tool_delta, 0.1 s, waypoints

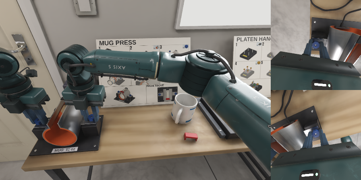R -150 332 297, -1 100 0, 100 1 -5, 24. L -323 332 286, 0 100 1, 100 0 -6, 24. Base. Head -5 36. Camera 410, 0 59 81, 100 0 0

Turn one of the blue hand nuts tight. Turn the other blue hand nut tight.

R500501499500500501477 L500500500500500500476 B500500500 E501499
